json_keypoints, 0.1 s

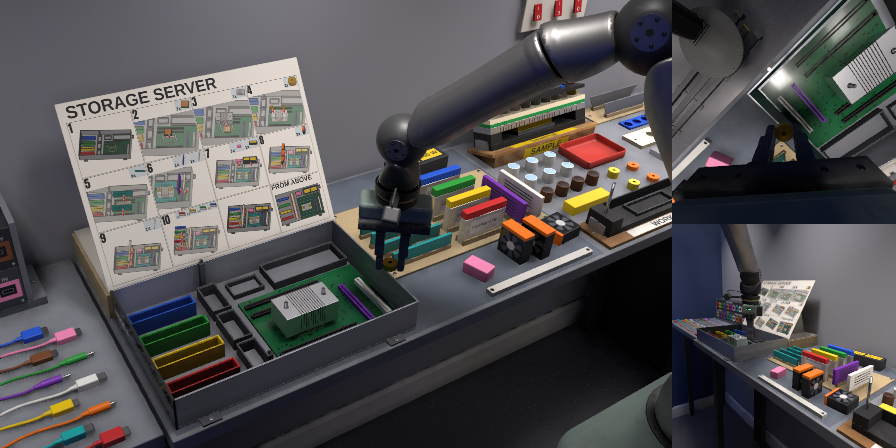R 516 182 86, -1 0 -100, 61 79 -1, 24. Camera -227 790 825, 68 -46 -57, -53 -85 4
{"arm": {"points": [517.4, 181.6, 206.5, 502.9, 164.3, 86.6, 529.6, 199.1, 86.4]}}

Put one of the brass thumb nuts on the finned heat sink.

{"arm": {"points": [522.8, 219.2, 210.3, 516.1, 204.0, 90.2, 529.2, 235.2, 90.3]}}
